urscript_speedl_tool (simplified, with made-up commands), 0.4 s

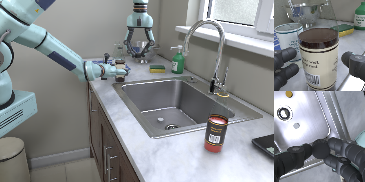R 15 234 1023, 0 100 0, -100 0 10, 20, tips 0 -22 176, 15 22 178, -15 18 178. L -83 367 1169, 45 23 86, 89 0 -46, 74, tips 0 49 177, 15 -48 178, -15 -48 178. Camera 1335, 1 39 92, 100 -3 0

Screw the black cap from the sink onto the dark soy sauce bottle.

right: speedl(in_tool([-0.173, 0.119, -0.105, 0.00, 0.00, -0.12]), a=5)
right: rq_move(246)
right: set_thumb([0.000, 0.000, 0.000])
right: set_index([0.000, 0.000, 0.000])
right: set_middle([0.000, 0.000, 0.000])
left: speedl(in_tool([0.000, 0.000, 0.000, 0.00, 0.00, 0.00]), a=5)
left: rq_move(130)
left: set_thumb([0.000, 0.000, 0.000])
left: set_index([0.000, 0.000, 0.000])
left: set_middle([0.000, 0.000, 0.000])
